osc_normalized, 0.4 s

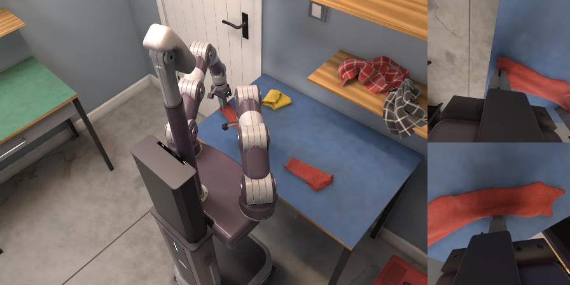R 352 138 772, -1 0 -100, -56 -83 0, 0. L 465 391 786, 0 -6 -100, 3 -100 6, 4. Base. Camera -427 -601 2066, 41 51 -76, 71 -70 -9

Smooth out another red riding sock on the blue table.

[0.036, -0.028, 0.001, 0.000, 0.000, 0.000, 1.00, 0.000, 0.000, 0.000, 0.000, 0.000, 0.000, 0.96, 0.000, 0.000, 0.000]
